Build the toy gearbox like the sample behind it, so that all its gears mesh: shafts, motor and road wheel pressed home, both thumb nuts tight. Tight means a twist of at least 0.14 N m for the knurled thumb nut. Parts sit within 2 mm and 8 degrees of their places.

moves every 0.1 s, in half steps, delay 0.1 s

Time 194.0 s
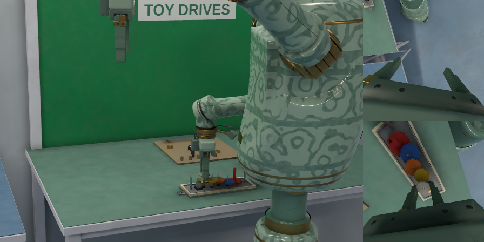C516 R521678703500600499509499400031e586616735 L468559568500600501504501400110e524513523

R500508500
R500510500
R500508500
hold
hold
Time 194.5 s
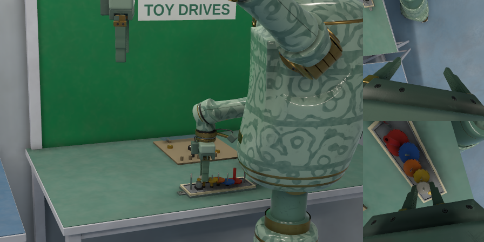C516 R521681703499600499509499400031e586616735 L468559568500600501504501400110e524513523

R500500500500500500511
hold
hold
hold
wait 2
R501488501
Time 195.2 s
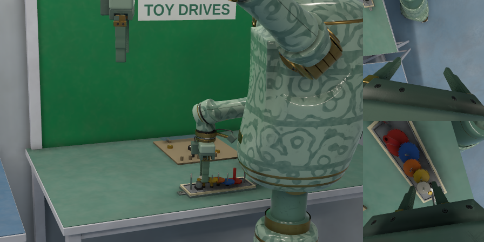C516 R521681703499600499509499400042e586616735 L468559568500600501504501400110e524513523

R501474507
R499464528
R496460555
R495466580e505460547
R493476596500498500486e508456544
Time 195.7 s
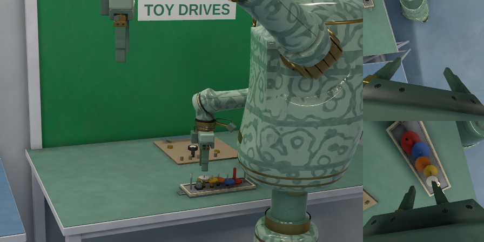C516 R520672714499600499509500400042e587610743 L468559568500600501504501400110e524513523

R491484600e507456540
R491490603500500500500e506460533
R491494603e503468527
R493496604e500476521
R493500604e496482517
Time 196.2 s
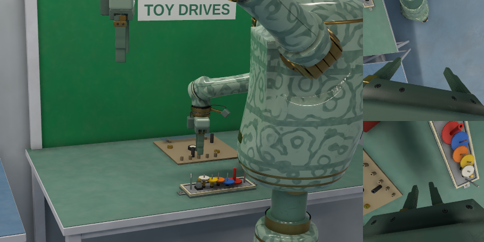C516 R517669742499600499510499400028e588600751 L468559568500600501504501400110e524513523

R493502604e491486514
R491504603e484490512
R493508602501498499500e478494512
R493514596e473498509
R493516587e470504506
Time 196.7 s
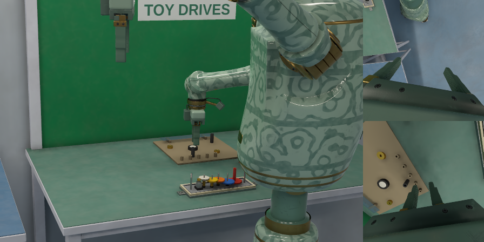C516 R514671769500600499510499401028e583598755 L468559568500600501504501400110e524513523

R496520564
R499522534
R499518514
R500510503
R500504500
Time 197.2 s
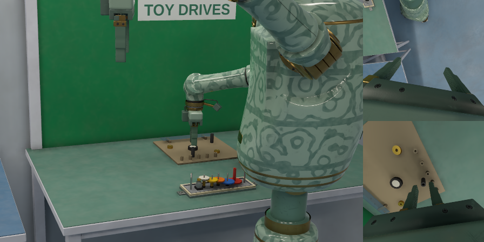C516 R513676779500600499511499401028e578599755 L468559568500600501504501400110e524513523

hold
hold
R501500499
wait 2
R500508500
R500520500
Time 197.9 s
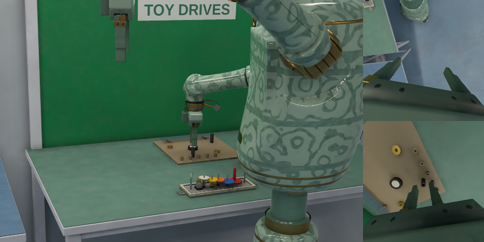C516 R513677779500600499511499401028e578600754 L468559568500600501504501400110e524513523

R500526500
R500526500
R501520499
R500510500
hold
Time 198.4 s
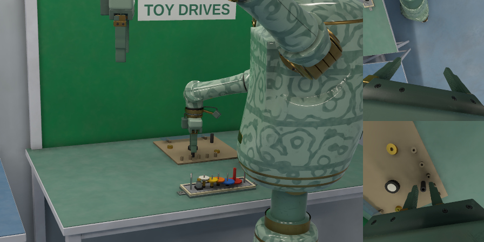C516 R513683779500600499511499401028e576603752 L468559568500600501504501400110e524513523

R501502499
R501500499500500500472
hold
hold
R500500500
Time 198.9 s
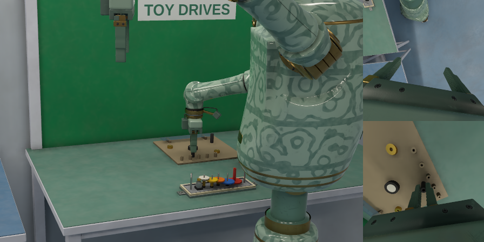C516 R513683779500600499511499401013e576603752 L468559568500600501504501400110e524513523

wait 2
R501486499
R500472492
R499458469500496500500
R497448443500492500500
R496450419500490500500
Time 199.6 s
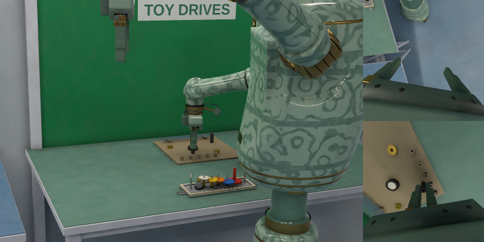C516 R513676774500600500512500401013e581599754 L468559568500600501504501400110e524513523

R494460402500488500500e520492501
R493468395497488500500e511498498
R493472392497490500500e501500499
R495478391499490499500e493502501
R496480389499490499500e485508498
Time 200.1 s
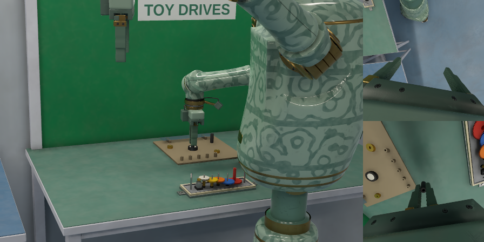C516 R512667748499600500522500402013e583598755 L468559568500600501504501400110e524513523

R493482389499488501500e476516495
R493486389499488501500e469522490
R493490389497490500500e461532484
R493492389497490500500e457540474
R493496392500490500500e456548464
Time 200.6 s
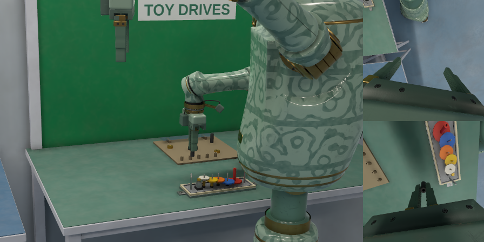C516 R511663718500600500532500405013e575605751 L468559568500600501504501400110e524513523

R493500401500490500500e459550456
R496510425
R498518453499496501500
R500516479
R500510494
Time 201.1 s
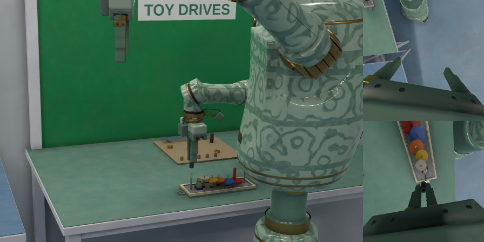C516 R510665698499600500538500407013e569614742 L468559568500600501504501400110e524513523

hold
hold
hold
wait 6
R501502499
R501506499500500497500
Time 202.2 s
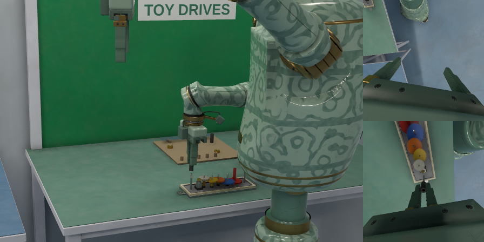C516 R510666698499600499538500407013e569614741 L468559568500600501504501400110e524513523

R501510499
R500512500
R500512500
R501510499
R501510499
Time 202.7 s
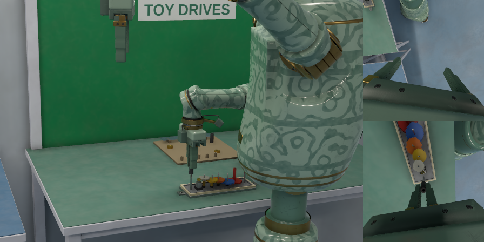C516 R510669697501600499538499407013e569615740 L468559568500600501504501400110e524513523

R500510500
R500510500
R501510499
R503510500
R501510501
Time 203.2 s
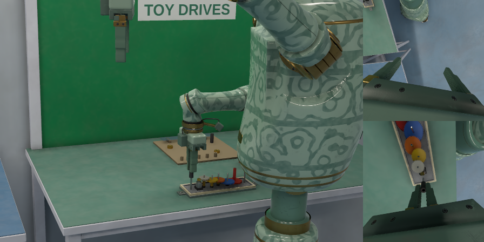C516 R511672697501600499538499407013e570616740 L468559568500600501504501400110e524513523

R500510500
R500510500
R500510500
R500510500
R500510500
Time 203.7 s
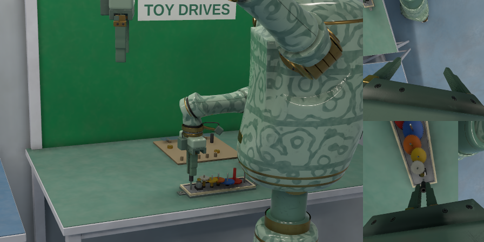C516 R510675697500600499538499407013e570616739 L468559568500600501504501400110e524513523

R500510500
R500512500
R500512500
R501510499
R501510499
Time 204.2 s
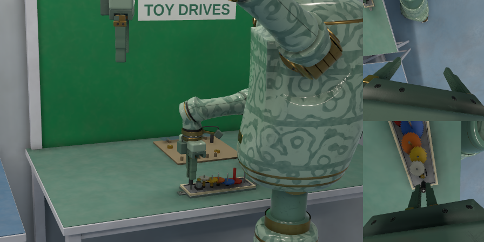C516 R510678697500600499538499407013e570617738 L468559568500600501504501400110e524513523

R501510501
R501510501
R500510500
R500510500
R500508500
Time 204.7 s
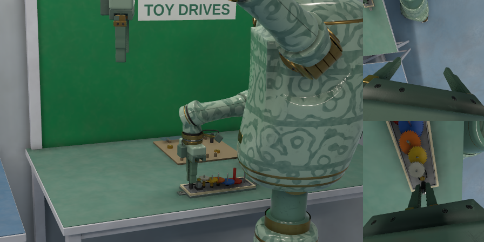C516 R510681697500600499538499407013e571618737 L468559568500600501504501400110e524513523

hold
hold
hold
R500500500500500500510
hold
hold
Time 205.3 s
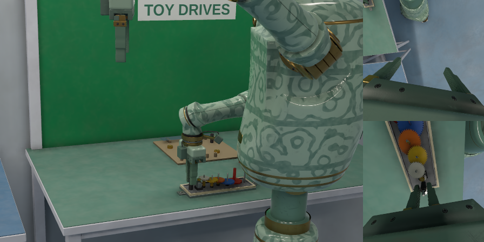C516 R510682697500600499538499407023e571618737 L468559568500600501504501400110e524513523

hold
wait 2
R501486501
R501468501e503496506
R502444509
R505424517
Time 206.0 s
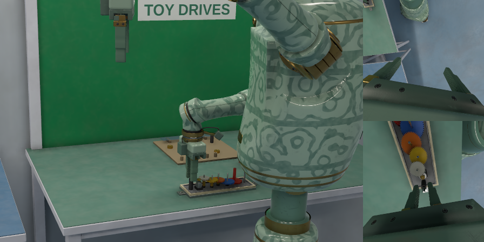C516 R511675698500600499538499407023e571616739 L468559568500600501504501400110e524513523

R507416540
R510418561500500500505
R516430580e520424569
R519440589e533420562
R520450596e543420550
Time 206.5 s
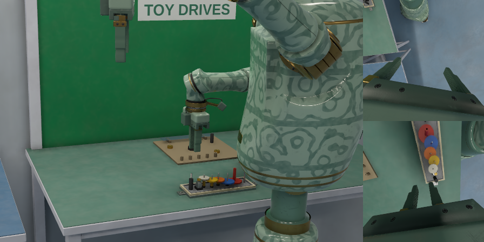C516 R514655715500600499538499407028e575599755 L468559568500600501504501400110e524513523

R520458599e551432532
R520464601e558454512
R521468606e557472500
R522474607501498499500e551486491
R521476608e542492489
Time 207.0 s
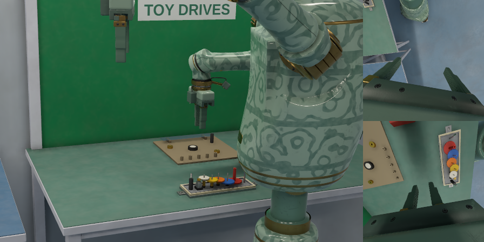C516 R518646743500600499539499408028e589588759 L468559568500600501504501400110e524513523

R521478608e530496489
R521482608
R524486609
R522486610
R522488610
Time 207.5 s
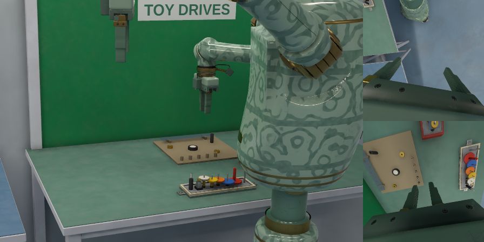C516 R523641772500600499539499408028e594587757 L468559568500600501504501400110e524513523

R522490610e487504504
R522490610e479506506
R524492609
R524496609
R522500610
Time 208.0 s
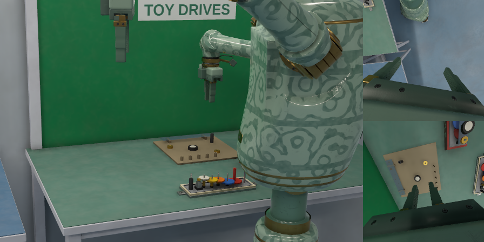C516 R529638801500600499539499408028e588586760 L468559568500600501504501400110e524513523

R522504607
R521508600
R517512574
R512516546
R508516523
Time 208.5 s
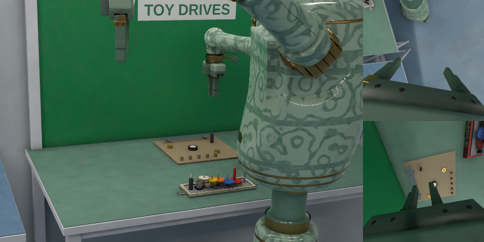C516 R533641823499600499539499408028e575582765 L468559568500600501504501400110e524513523

R504510507
R501506501
R500502500500500500500
hold
hold
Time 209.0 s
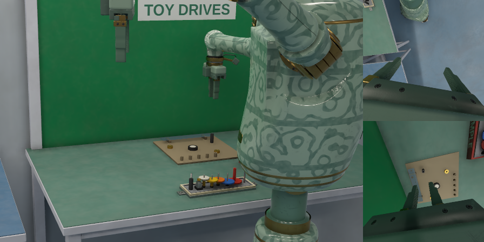C516 R533643824500600499539499408028e574582765 L468559568500600501504501400110e524513523

R501500499
R501508499e499512499 L500508500e500508500
R501520501e499526499 L499522499e497522500
R500534500e496540498 L499536499e496536498
R500546500e496546498 L499546499e496544496
R500554500e494548497 L500554500e493550493
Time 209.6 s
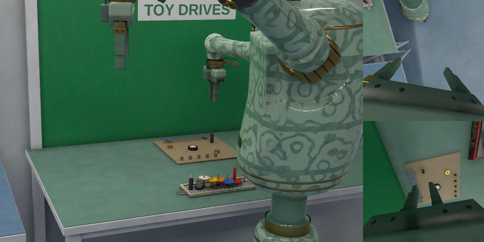C516 R533648824500600499539499408028e573590764 L468565568500600501504501400110e523520522

R500548500e494546497 L500548500e495548494
R500540500e496542498 L500540500e494542497
R500536500e499540499 L501536499e496538498
R501540499e499542499 L501540499e496540496
R501538499e499540499 L500538500e494538497
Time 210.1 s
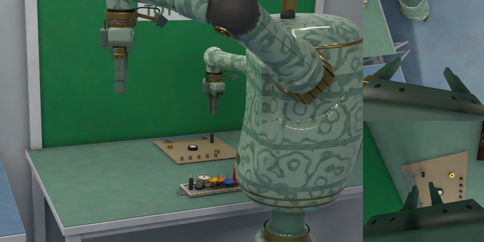C516 R533661824500600499539500408028e572602764 L468578568500600501504501400110e522532521

R500534500e497538500 L500534500e496536498
R500536500e497540500 L501536499e494538497
R501540499e496542498 L501538499e496540496
R501538499e496540498 L501536499e496538496
R500532500e497536500 L503532500e497534497
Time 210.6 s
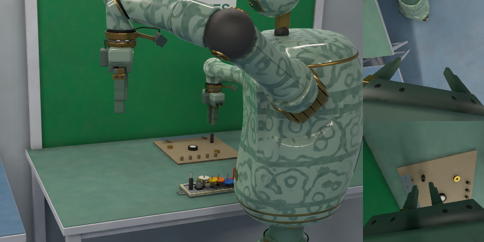C516 R533671824500600499539499408028e572613763 L468588568500600501504501400110e521542519

R500520500e500532500 L503520500e499530499
Re501518501 L503506500
hold
hold
hold
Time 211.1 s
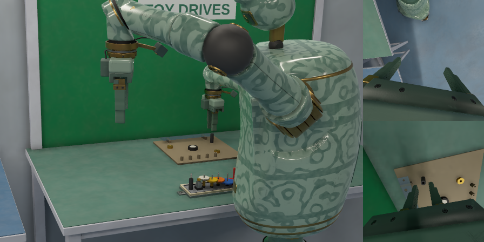C516 R533675824500600499539500408028e572617763 L468591568500600501504501400110e521546519

hold
R501512501
R504524502
R504532502
R501534501
